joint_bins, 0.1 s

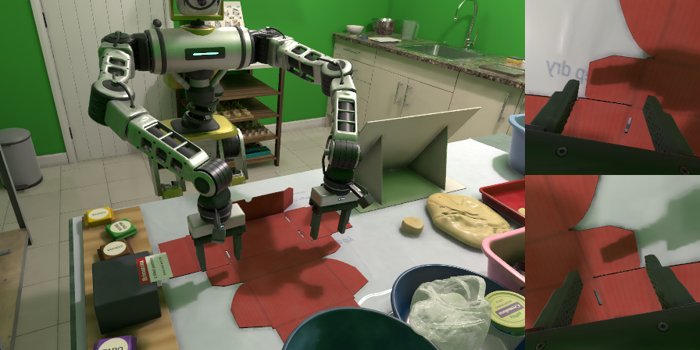R joints 82 15 -106 51 -82 69 -143, 568 -121 45, 0 6 -100, -2 -100 -6, 69. L joints 84 19 -110 52 -78 67 -149, 572 160 44, 0 -6 -100, -1 -100 6, 70. Torso joints 419. Base. Camera 1172 -316 606, -79 38 -48, 42 91 3

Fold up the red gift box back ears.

125 126 128 124 128 126 126 159 126 127 128 127 127 126 128 163 128 128 128 128
